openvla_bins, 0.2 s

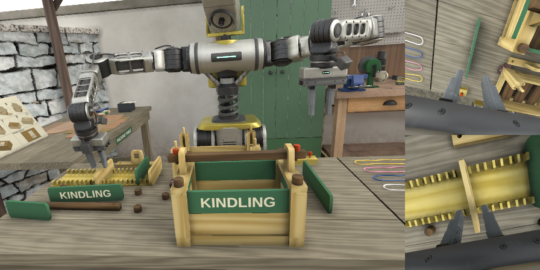R -371 105 936, 8 85 52, 99 -4 -10, 33. L 332 -69 736, 7 95 30, -100 4 9, 35. Base. Camera 433, -7 -95 -30

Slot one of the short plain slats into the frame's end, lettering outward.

129 139 135 128 128 128 76 128 128 128 128 128 128 80 128 128 128
